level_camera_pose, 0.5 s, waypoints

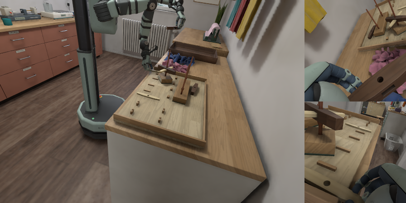R 48 444 1028, 54 82 -20, -36 1 -93, 6, tips 15 25 90, 16 50 92, 6 37 57, -8 34 52. L 233 182 1363, -16 98 -11, -53 0 85, 18, tips 13 -23 105, 20 -54 106, 5 -53 105, -9 -36 47. Base. Camera 1255, 7 57 82, 99 -12 0
R512611507554582480464501407006t500500500i500500500m500500500r500500500 L558545591484598489447500585018t500500500i500500500m500500500r500500500 B500500500

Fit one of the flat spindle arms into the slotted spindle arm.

R512607507554582480464501407000t501509496i501490495m500500496r500500497 L554544588484598488440500580003t504470488i498516494m499514493
